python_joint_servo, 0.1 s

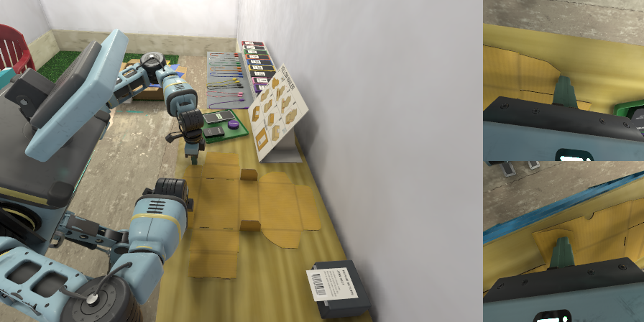R joints 135 33 -103 118 -83 60 -91, 438 -41 872, 3 34 -94, 9 94 34, 0. L joints 144 46 -115 116 -81 77 -120, 466 219 862, 0 3 -100, 11 99 3, 0. Torso joints 328. Base. Camera 533 -545 1582, 12 72 -68, 99 -10 7
right.servo_j([2.362, 0.574, -1.801, 2.063, -1.445, 1.043, -1.592])
right.gripper.move(0.000)
left.servo_j([2.513, 0.799, -2.004, 2.020, -1.411, 1.352, -2.102])
left.gripper.move(0.000)
torso.move(0.328)
base.move(0.000, 0.000, 0.000)

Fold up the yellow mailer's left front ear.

right.servo_j([2.358, 0.575, -1.805, 2.061, -1.448, 1.042, -1.596])
left.servo_j([2.510, 0.782, -1.998, 2.017, -1.407, 1.352, -2.089])
